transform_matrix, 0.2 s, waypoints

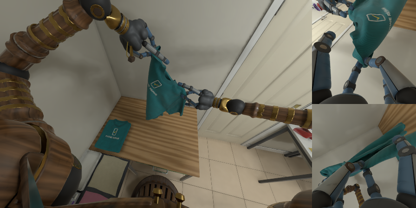R 633 -77 1388, 41 87 -26, -89 32 -32, 0, tips 0 -11 182, 115 0 177, 0 7 182, -116 0 177. L 657 140 1644, 59 -43 -69, -49 49 -72, 0, tips 0 10 178, 116 0 177, 7 -8 180, -116 0 177. Base. Head 11 49. Camera 114 14 1873, 64 12 -76, 18 -98 0
right matrix: 0.199 -0.891 0.409 0.633 -0.363 0.320 0.875 -0.077 -0.910 -0.322 -0.260 1.388; gripper: 0.000; thumb: 0.000 -0.011 0.182; index: 0.115 0.000 0.177; middle: 0.000 0.007 0.182; ring: -0.116 0.000 0.177
left matrix: -0.646 -0.486 0.588 0.657 -0.759 0.491 -0.428 0.140 -0.081 -0.723 -0.686 1.644; gripper: 0.000; thumb: 0.000 0.010 0.178; index: 0.116 0.000 0.177; middle: 0.007 -0.008 0.180; ring: -0.116 0.000 0.177
base: 0.000 0.000 0.000
head: 0.184 0.855

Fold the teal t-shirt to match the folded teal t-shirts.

right matrix: 0.225 -0.828 0.513 0.651 -0.534 0.336 0.776 -0.105 -0.815 -0.448 -0.367 1.415; gripper: 0.001; thumb: 0.000 0.015 0.166; middle: 0.000 -0.028 0.160; ring: -0.115 0.000 0.177
left matrix: -0.554 -0.533 0.640 0.673 -0.829 0.422 -0.367 0.150 -0.074 -0.734 -0.675 1.634; thumb: 0.000 -0.008 0.167; index: 0.116 0.000 0.176; middle: 0.000 0.021 0.159
